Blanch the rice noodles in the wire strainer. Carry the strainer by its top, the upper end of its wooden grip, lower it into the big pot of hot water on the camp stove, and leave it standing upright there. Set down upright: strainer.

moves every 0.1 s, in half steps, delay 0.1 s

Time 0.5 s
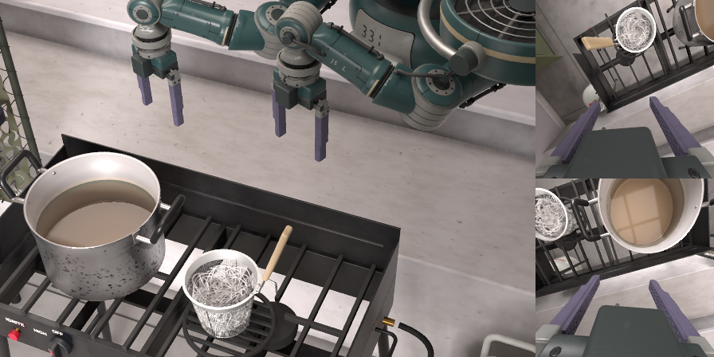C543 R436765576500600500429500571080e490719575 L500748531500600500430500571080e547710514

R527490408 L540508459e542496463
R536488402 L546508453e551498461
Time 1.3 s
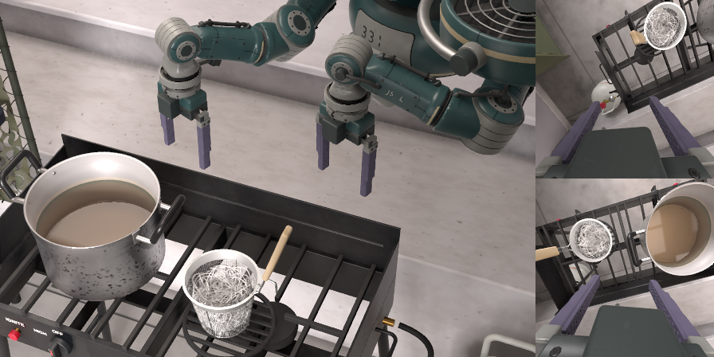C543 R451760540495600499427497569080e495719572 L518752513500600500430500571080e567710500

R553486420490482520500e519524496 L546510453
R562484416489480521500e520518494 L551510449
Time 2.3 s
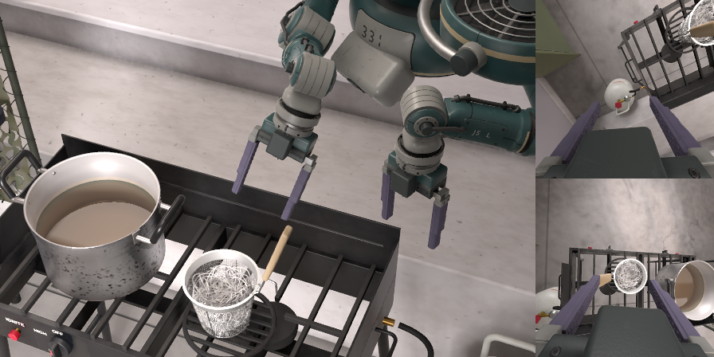C543 R484754503463590478414476545080e503718569 L542756488500600500430500571080e594712495

R550510477494486510500e496480500 L524506477
R545522493495488511500e489500503 L523506474
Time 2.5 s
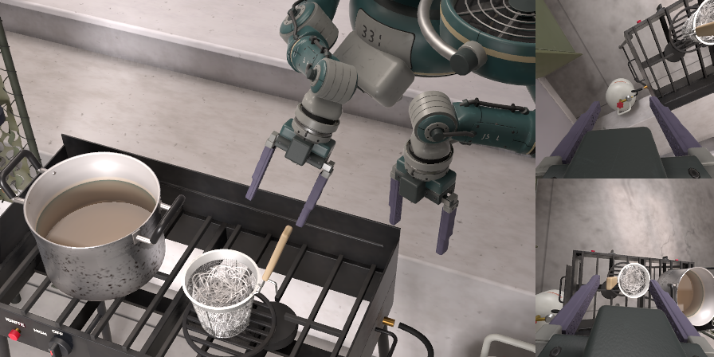C543 R489755500460588475414473542080e504716568 L544757486500600500430500571080e597711496

R533526504497490508500 L520504479
R521516504
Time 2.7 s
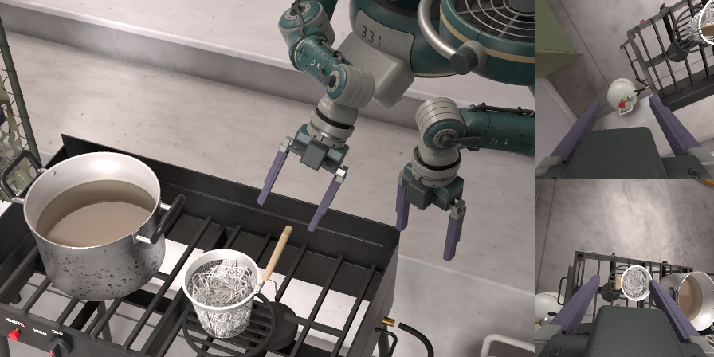C543 R492757499457586473413470540080e503715569 L546758484500600500430500571080e598712496

hold
hold
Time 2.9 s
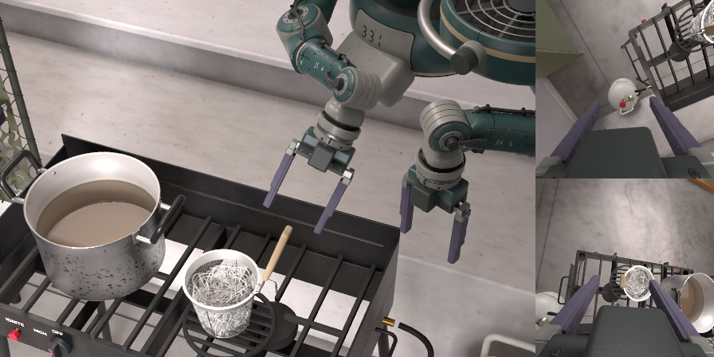C543 R495759500457585471413469538080e502717569 L547758483500600500430500571080e600712496

L500500500
R498502499500500500460
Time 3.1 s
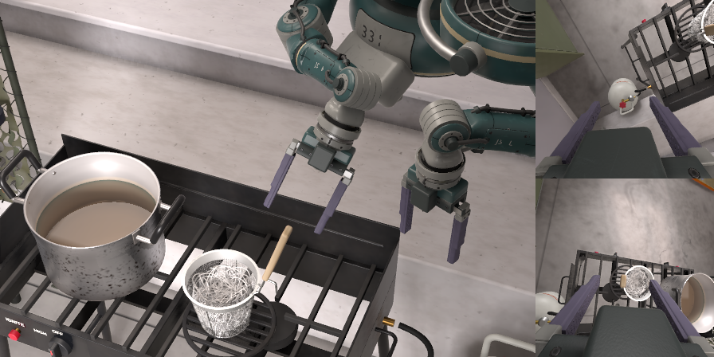C543 R495759500457586471413469538080e503717569 L547758483500600500430500571080e599712496

R493518500500500500460
R485540498500500500460
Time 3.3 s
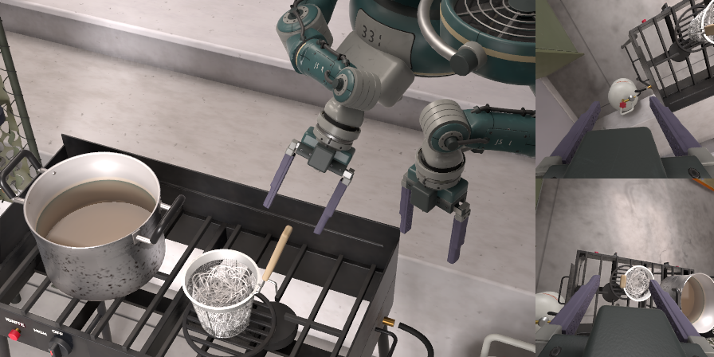C543 R495759500457586471413469538080e503717569 L547758483500600500430500571080e599712496

R478556498
R475564498500500500460
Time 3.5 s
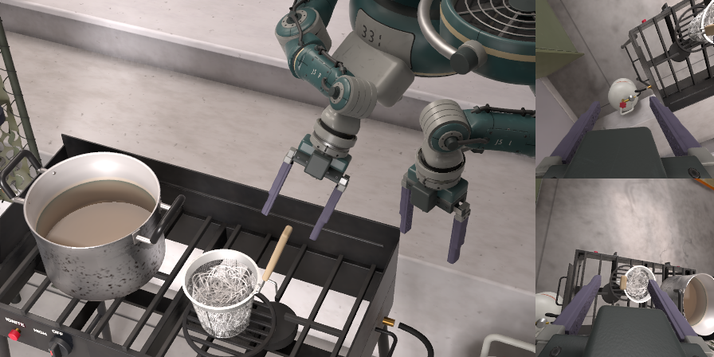C543 R494762500457586471413469538076e502719569 L547758483500600500430500571080e599712496

R478558498500500500463
R482548498500500500460
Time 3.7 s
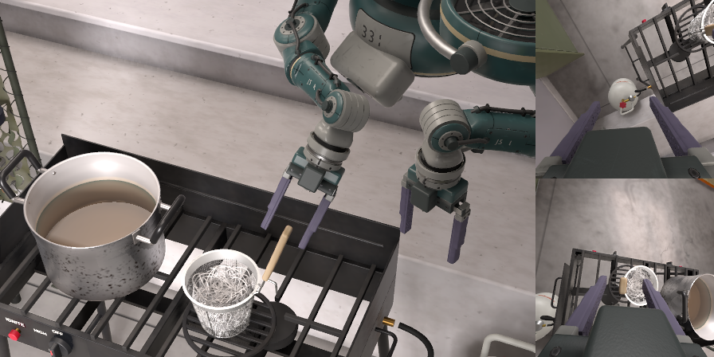C543 R490770499457586471413469538053e501722570 L547758483500600500430500571080e599712496

R488534497500500500460
R489524498500500500460
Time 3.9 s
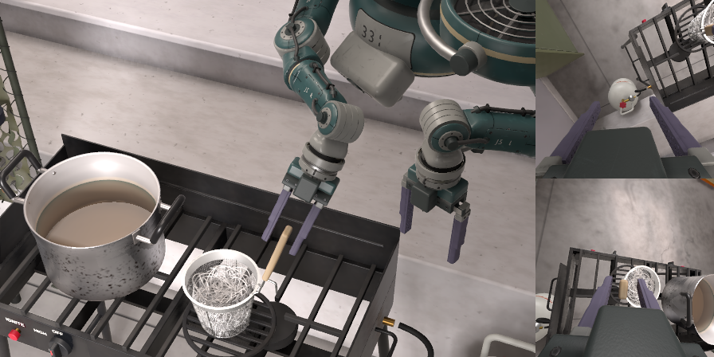C543 R489775499457586471413469538035e501725570 L547758483500600500430500571080e599712496

R494512499
hold
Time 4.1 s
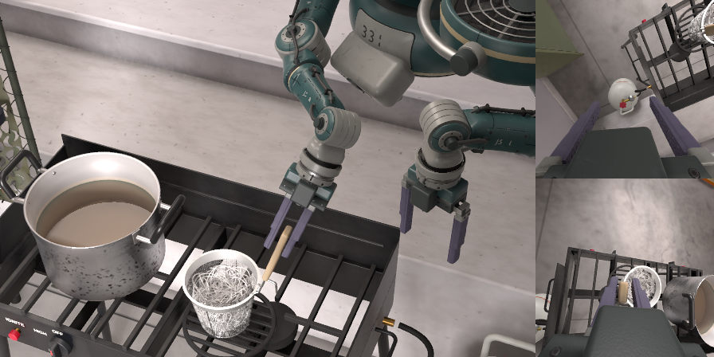C543 R488777499457586471413469538017e502726571 L547758483500600500430500571080e599712496

hold
hold
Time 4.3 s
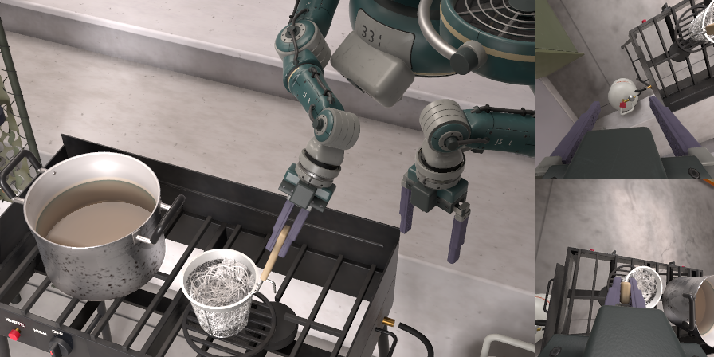C543 R488777499457586471413469538012e502726571 L547758483500600500430500571080e599712496

R500498500 L500498500
R500488500e496486502 L500486500e500486500
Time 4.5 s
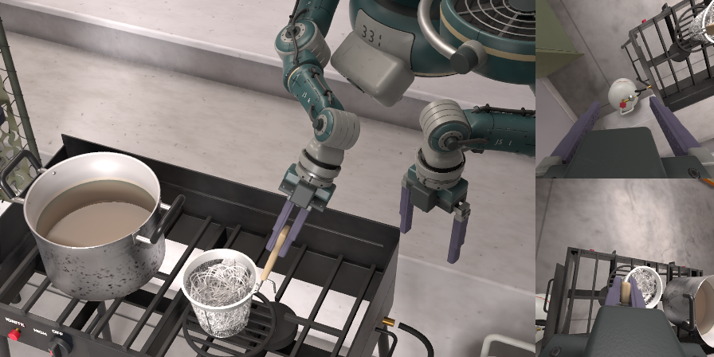C543 R488777499457586471413469538012e502726571 L547758483500600500430500571080e599712496

R500470500e496470502 L500470500e498470499
R498450499e500456500 L498456499e498460499
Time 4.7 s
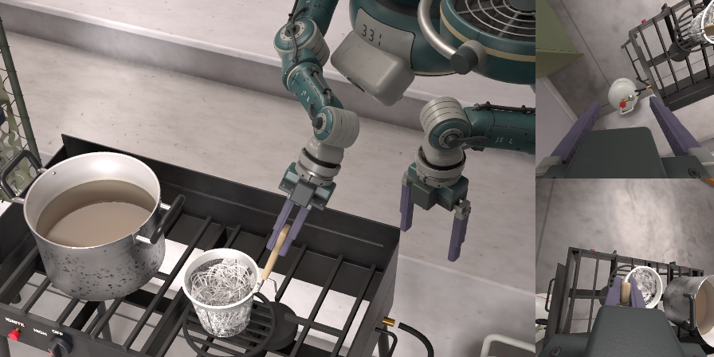C543 R488776499458586471412471538012e501725571 L547756483500600500430500571080e599711496

R500444500e502452501 L498450499e498456499
R500448500501500506500e502452501 L500452500e498456499
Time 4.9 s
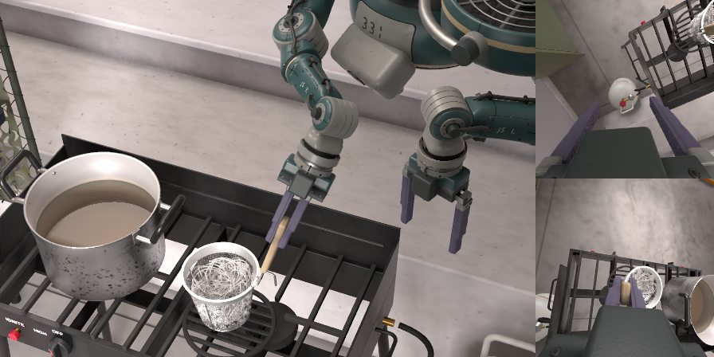C543 R488772499459586471412471538012e501721571 L547752483500600500430500571080e599707496

R500458500e502458501 L500460500e501460498
R499462502e502464501 L500466500e500464500
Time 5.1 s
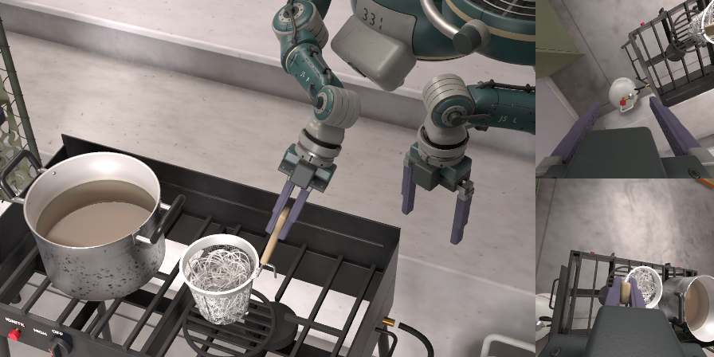C543 R488766499458586471413470538012e501716571 L547746483500600500430500571080e599702496

R500462500e502464501 L500466500e501464498
R500466500e502466501 L500468500e501468498
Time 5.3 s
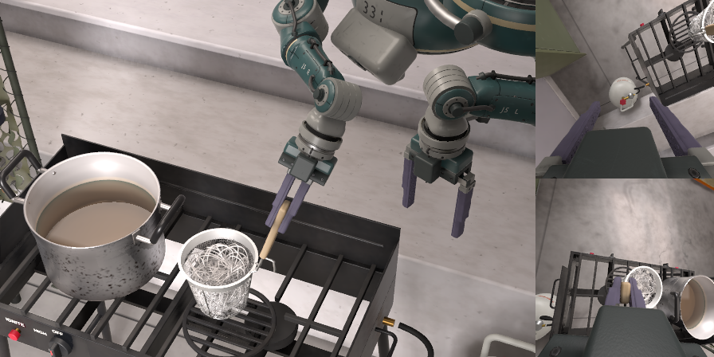C543 R488763499457586471413470538012e501712571 L547743483500600500430500571080e599698496

R500470500e503470502 L500472500e499472497
R500466500e503466502 L500466500e499466497
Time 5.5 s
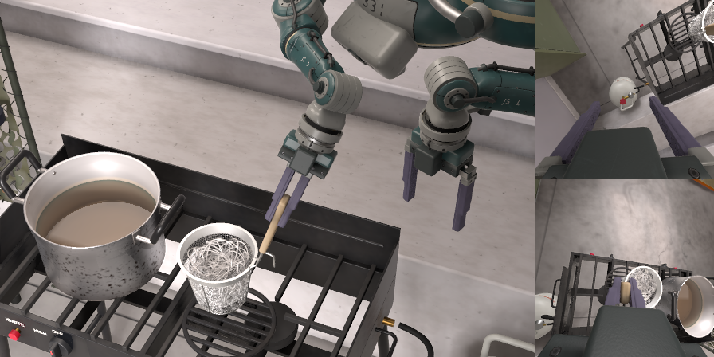C543 R488759499457586471413470538012e501709571 L547739483500600500430500571080e599695496

R497462501e502464501 L498464499e499462497
R498468499e502466501 L498470499e501466498
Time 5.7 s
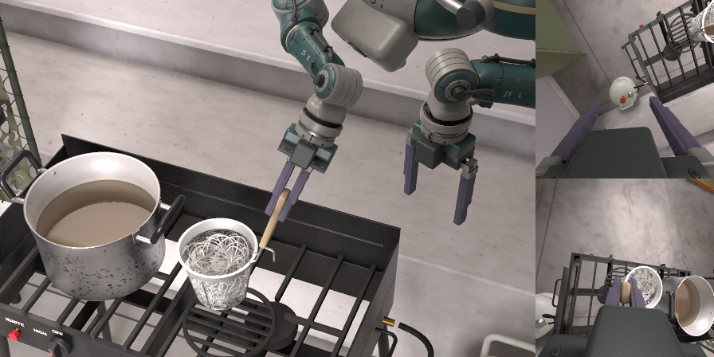C543 R488755499458586471413470538012e501706571 L547735483500600500430500571080e599692496

Re504476500 L500486500e503478499
R500494500
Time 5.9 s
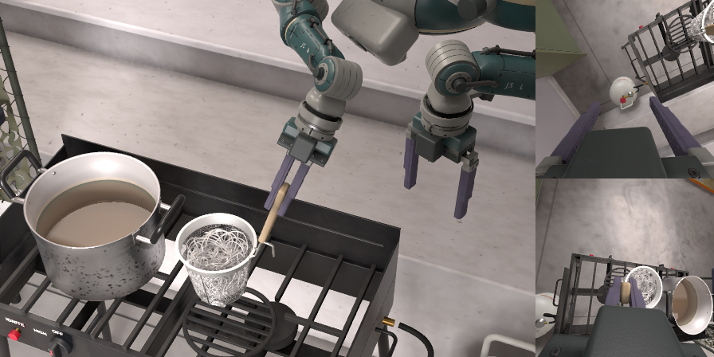C543 R488753499457586471413470538012e501702571 L547733483500600500430500571080e599688496

Re504498500 Le501498498
hold
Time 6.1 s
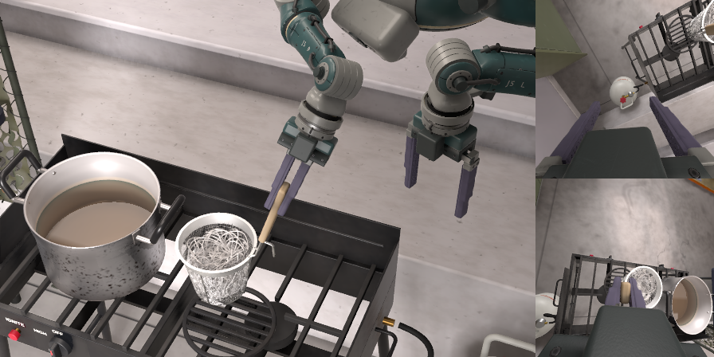C543 R488753499457586471413470538012e501701571 L547733483500600500430500571080e599687496

hold
R499474502
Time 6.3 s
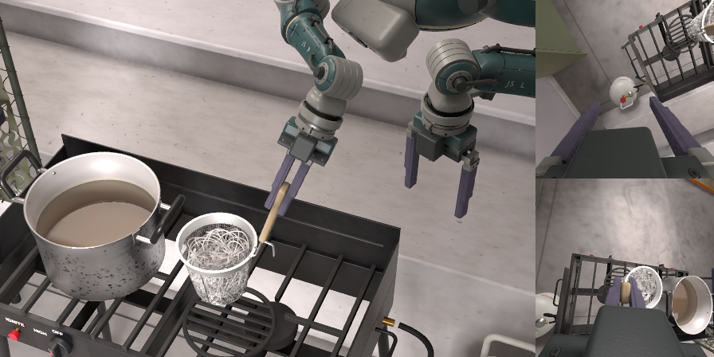C543 R488753499458586471413470538012e501701571 L547733483500600500430500571080e599687496

R499448502
R494420501
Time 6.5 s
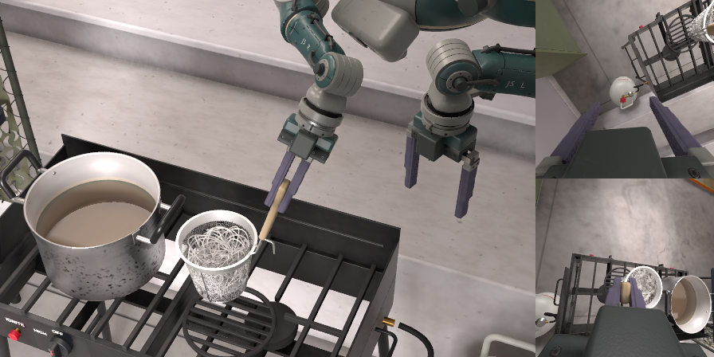C543 R488750499458586471413470538012e501701571 L547733483500600500430500571080e599687496

R491404504
R476398516
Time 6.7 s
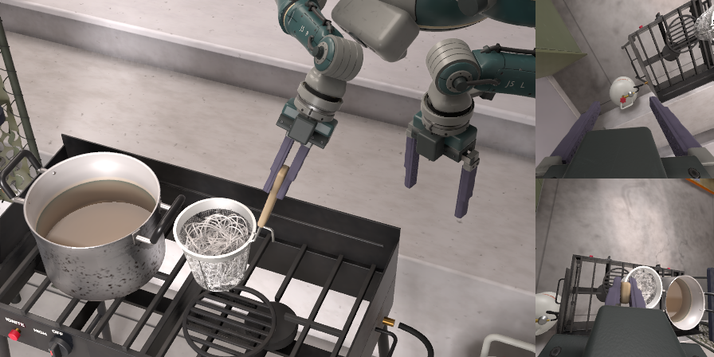C543 R488741499458586471413470538012e500697570 L547733483500600500430500571080e599687496

R460404527
R436422542
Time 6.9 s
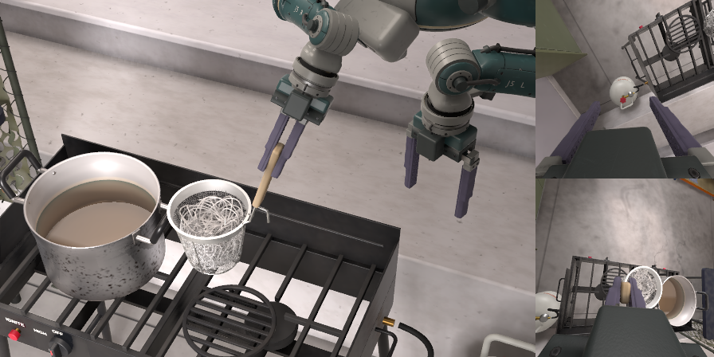C543 R485731501458586471413470538012e498692571 L547733483500600500430500571080e599687496

R419446553
R410472561
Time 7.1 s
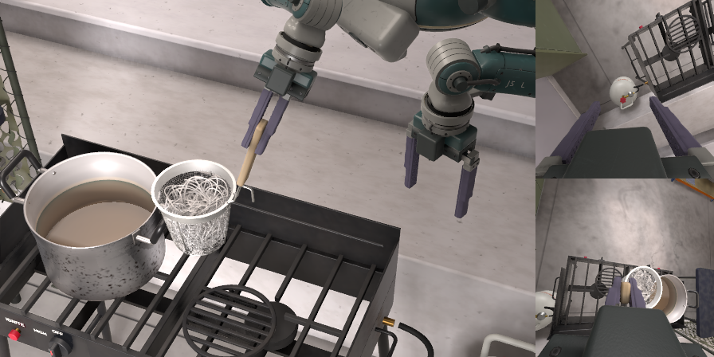C543 R478724506458586471413470538012e492689574 L547733483500600500430500571080e599687496

R407488565502500504500
R405496565
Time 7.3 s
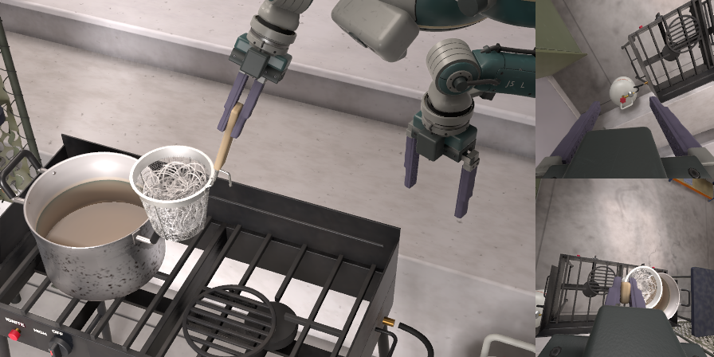C543 R469721512458585470413470538012e484689579 L547733483500600500430500571080e600687496

R405500565e441504567
R406502564
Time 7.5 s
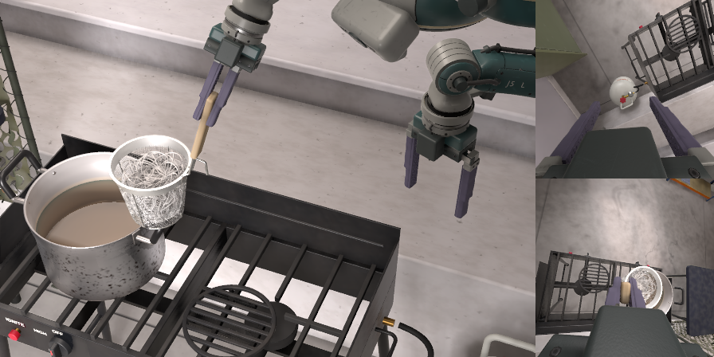C543 R459721519457585470413469538012e477691586 L547733483500600500430500571080e599687496

R406506564
R410516561
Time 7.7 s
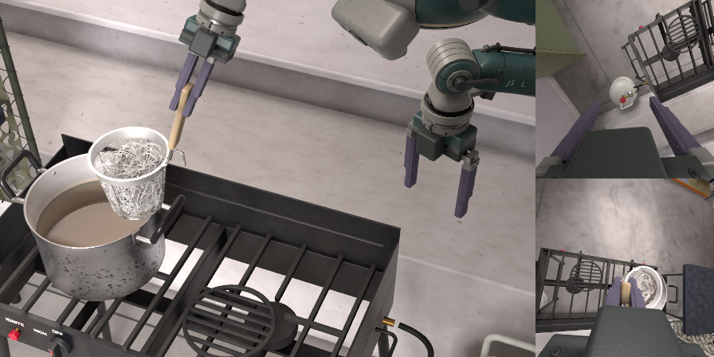C543 R449722526457585470413469538012e471691593 L547733483500600500430500571080e600686496

R411528560
R417546557
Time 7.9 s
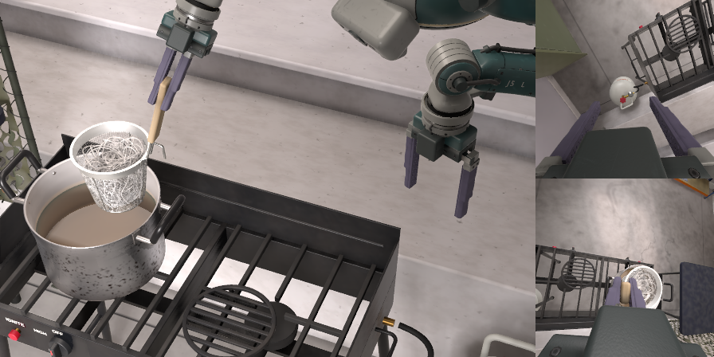C543 R440724532457585470413469538012e467693600 L547733483500600500430500571080e600686496

R425564552
R438580542
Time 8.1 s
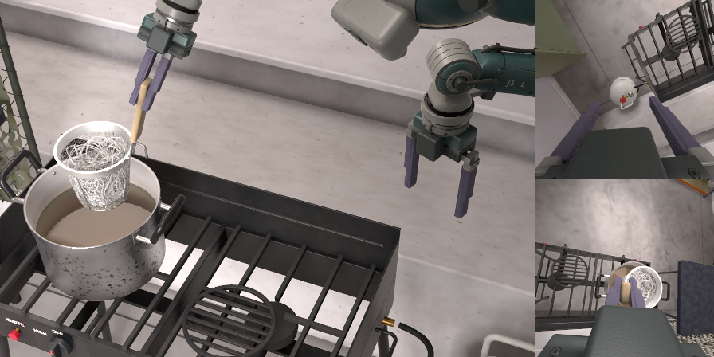C543 R432730538457585470413469538012e465695606 L547733483500600500430500571080e600686496

R451590533
R466600524
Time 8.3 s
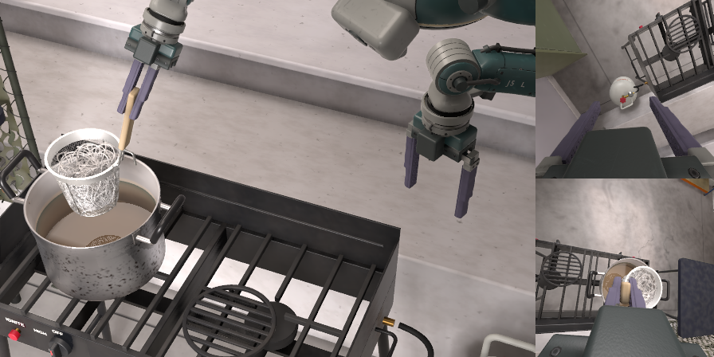C543 R426738541457585470413469538012e464699611 L547733483500600500430500571080e600686496

R478602517
R489596507
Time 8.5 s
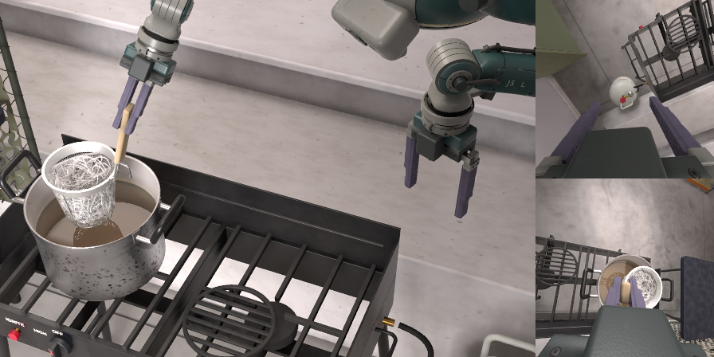C543 R423749544457585470413469538012e464704614 L547733483500600500430500571080e600686496

R495586504
R499578502
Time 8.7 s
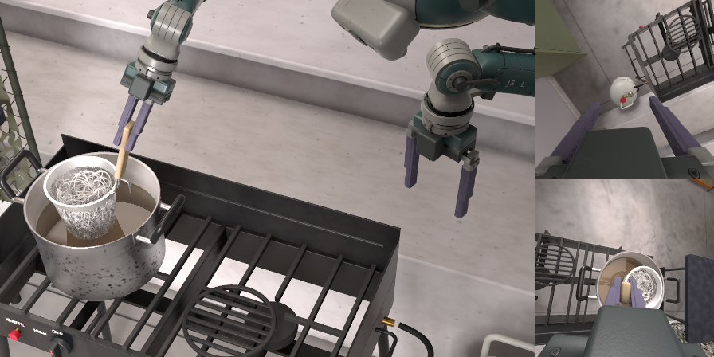C543 R422759544457585470413469538012e466708615 L547733483500600500430500571080e600686496

R500574500
R500564500
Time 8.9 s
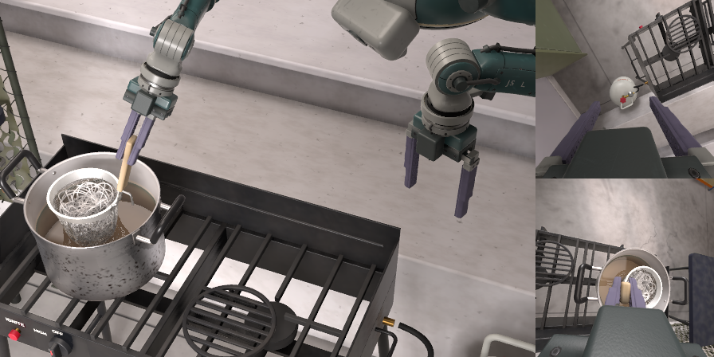C543 R422765545457585471413469538012e467711614 L547733483500600500430500571080e600686496

R500550500
R499538502
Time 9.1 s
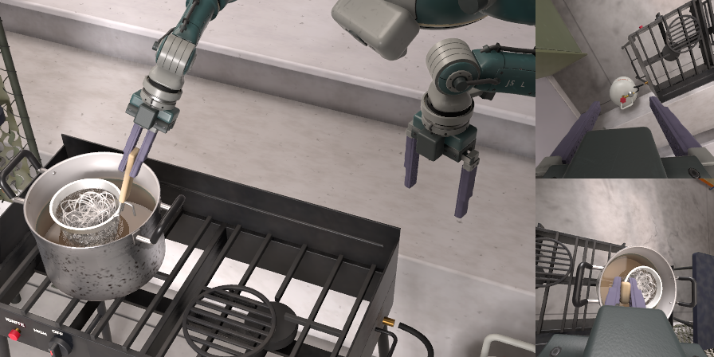C543 R421774545456585471413468538012e469714613 L547733483500600500430500571080e600686496

R500528500
R502514501
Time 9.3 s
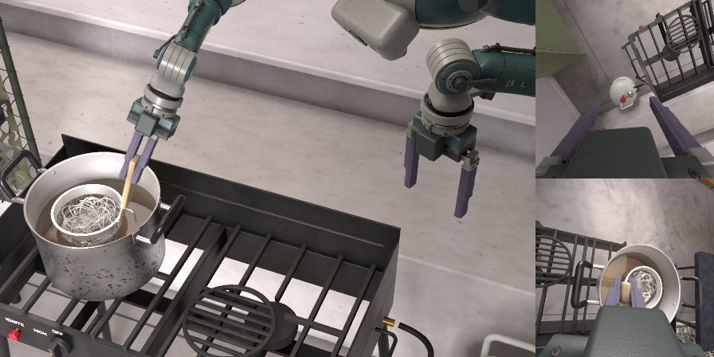C543 R421777545456585471413468538012e470716612 L547733483500600500430500571080e600686496

hold
R500502500
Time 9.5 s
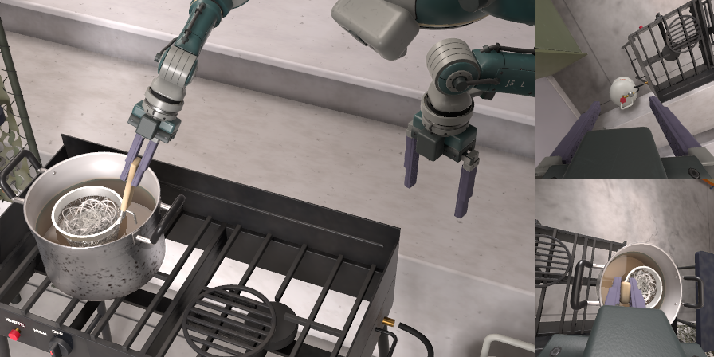C543 R422778545456585471413468538012e470716612 L547733483500600500430500571080e600686496

hold
hold
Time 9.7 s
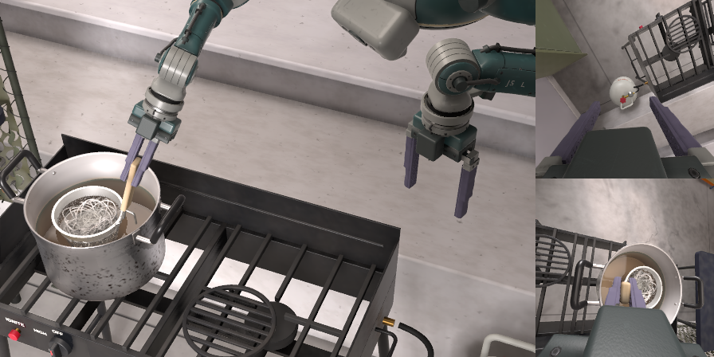C543 R421778545456585471413468538012e470716612 L547733483500600500430500571080e600686496

R500502500499500497518
hold
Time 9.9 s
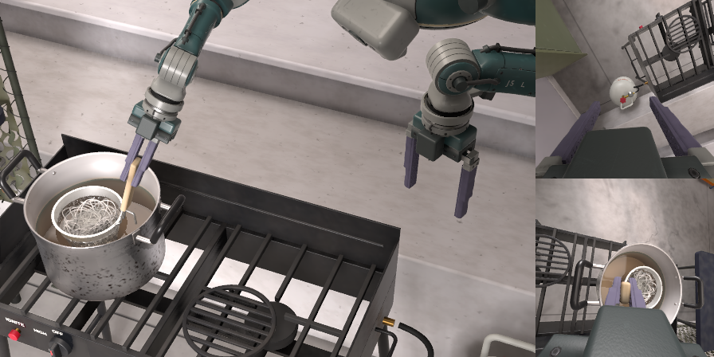C543 R421778545456585471413468538012e470716611 L547733483500600500430500571080e600686496

R502502501
hold
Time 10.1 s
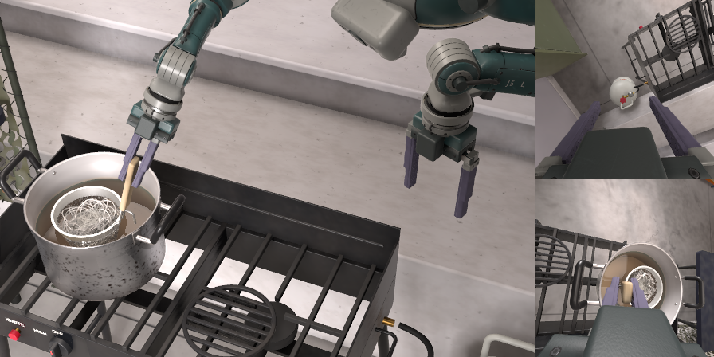C543 R421779545457585471413469538021e470716611 L547733483500600500430500571080e600686496

hold
hold
